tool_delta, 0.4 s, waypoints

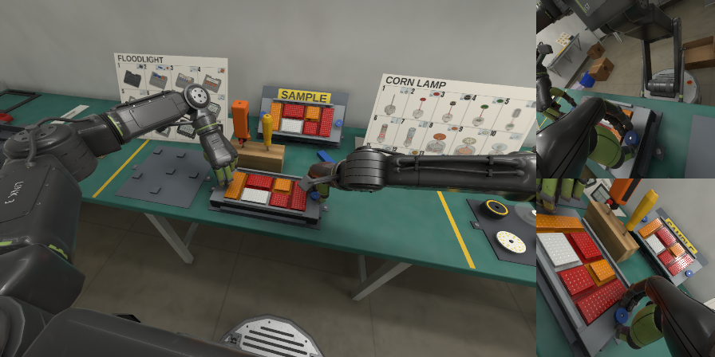R 134 457 348, 1 100 0, -23 0 97, 26, tips 15 26 124, 24 68 125, 6 67 125, -10 41 66, -21 39 60. L -139 451 403, 0 100 -1, -59 1 80, 19, tips 15 -28 125, 24 -63 125, 5 -61 125, -10 -43 56, -22 -42 51. Base. Head 12 48. Camera 511, 0 75 67, 100 0 0

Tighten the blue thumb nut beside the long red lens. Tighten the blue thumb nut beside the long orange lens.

R501500500500500500499t499500500i500500500m500500500r500500500l500500499 L502500499499499411507t500503500i500497500m500495500r500500502l501501501 B500500500
